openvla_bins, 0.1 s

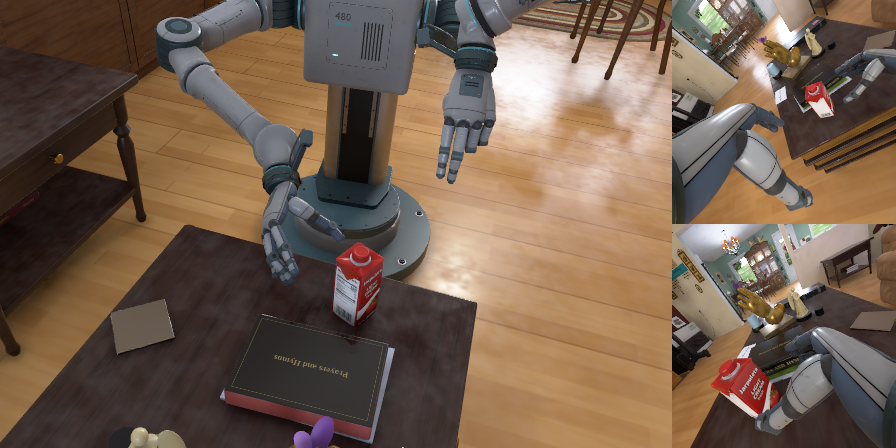R -34 46 859, 69 72 -12, -61 48 -63, 93, tips 15 -10 122, 21 103 119, 4 105 123, -13 105 119, -28 102 98. L 181 -112 871, -6 76 64, 19 -62 76, 93, tips 15 10 122, 23 -103 119, 6 -105 123, -9 -32 79, -18 -32 71. Camera 683, 6 -76 -64

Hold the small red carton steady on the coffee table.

128 128 128 128 128 128 255 128 128 128 128 128 128 128 128 128 128 128 128 128 128 128 128 128 128 128 128 128 255 128 128 128 128 128 128 128 128 128 128 128 128 128 128 128
